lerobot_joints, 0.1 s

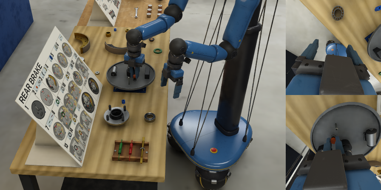R joints -25 31 67 0 -98 -20, 569 11 947, 0 0 -100, 71 -70 0, 16. L joints 5 9 109 0 -110 0, 501 252 997, 14 1 -99, 8 -100 0, 94. Torso joints 791. Base. Camera 1182 1395 2038, -33 -70 -63, -90 44 -1
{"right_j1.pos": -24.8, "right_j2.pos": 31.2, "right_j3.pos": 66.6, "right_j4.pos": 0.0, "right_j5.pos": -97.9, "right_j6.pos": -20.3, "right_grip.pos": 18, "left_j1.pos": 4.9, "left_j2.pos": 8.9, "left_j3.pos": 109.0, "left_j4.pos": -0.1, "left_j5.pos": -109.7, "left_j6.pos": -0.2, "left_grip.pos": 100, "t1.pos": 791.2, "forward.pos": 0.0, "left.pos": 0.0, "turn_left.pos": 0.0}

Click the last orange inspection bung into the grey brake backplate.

{"right_j1.pos": -24.8, "right_j2.pos": 31.1, "right_j3.pos": 66.1, "right_j4.pos": 0.0, "right_j5.pos": -97.1, "right_j6.pos": -20.3, "right_grip.pos": 0, "left_j1.pos": 4.9, "left_j2.pos": 8.8, "left_j3.pos": 109.0, "left_j4.pos": -0.1, "left_j5.pos": -109.7, "left_j6.pos": -0.2, "left_grip.pos": 100, "t1.pos": 791.2, "forward.pos": 0.0, "left.pos": -0.1, "turn_left.pos": 0.0}
